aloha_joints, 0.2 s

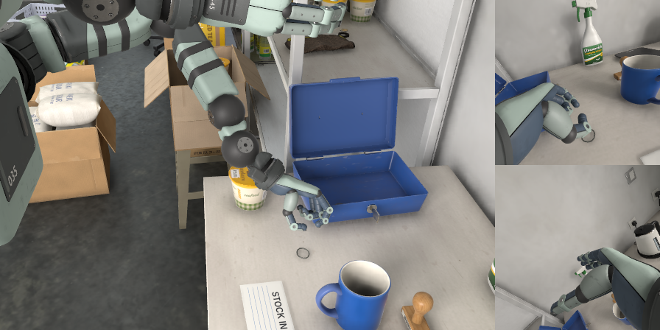R joints 151 44 81 121 66 20 74, 504 -103 546, 66 75 -9, 73 -66 -17, 81, tips 13 -10 103, 18 89 104, 3 90 105, -11 90 102. L joints 101 28 45 99 6 30 -10, 588 51 60, 16 -58 -80, -98 -18 -7, 7, tips 15 -25 90, 15 -54 91, 6 -36 62, -8 -34 56. Torso joints 738. Camera 402 -621 680, 8 82 -57, 100 -9 1
[1.763, 0.486, 0.787, 1.720, 0.108, 0.519, -0.173, 0.09, 0.015, -0.025, 0.090, 0.015, -0.054, 0.091, 0.006, -0.036, 0.062, -0.008, -0.034, 0.056, 2.636, 0.769, 1.413, 2.113, 1.150, 0.345, 1.286, 1.00, 0.013, -0.010, 0.103, 0.018, 0.089, 0.104, 0.003, 0.090, 0.105, -0.011, 0.090, 0.102, 0.738]

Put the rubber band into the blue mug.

[1.717, 0.461, 0.762, 1.754, 0.079, 0.603, -0.188, 0.09, 0.014, -0.024, 0.090, 0.015, -0.054, 0.091, 0.006, -0.036, 0.062, -0.008, -0.034, 0.056, 2.636, 0.769, 1.413, 2.114, 1.150, 0.345, 1.287, 1.00, 0.013, -0.010, 0.103, 0.018, 0.089, 0.104, 0.003, 0.090, 0.105, -0.011, 0.090, 0.102, 0.738]
